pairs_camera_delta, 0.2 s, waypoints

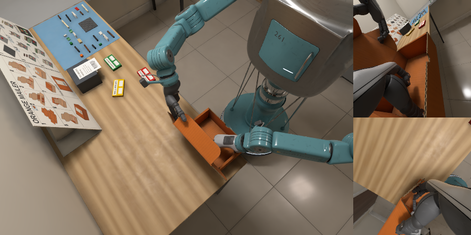R 20 12 771, 45 88 -17, -4 21 98, 87, tips 15 -1 125, 22 107 123, 4 94 125. L 181 124 910, 3 44 90, 97 21 -14, 76, tips 15 14 121, 21 -42 63, 5 -111 123. Base. Camera 892, -6 -44 -89

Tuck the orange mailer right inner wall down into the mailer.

R: position x=-17 y=-41 z=+0 rotation rx=+0.0 ry=-0.1 rz=+0.0 grip=-9 thumb thumb_x=+0 thumb_y=+6 thumb_z=+0 index index_x=-1 index_y=-11 index_z=+3 middle middle_x=+0 middle_y=-2 middle_z=+0 | L: position x=+6 y=+11 z=+11 rotation rx=+0.4 ry=+0.0 rz=-2.3 grip=-15 thumb thumb_x=-1 thumb_y=-2 thumb_z=+0 index index_x=+0 index_y=+0 index_z=+0 middle middle_x=+0 middle_y=+4 middle_z=+2
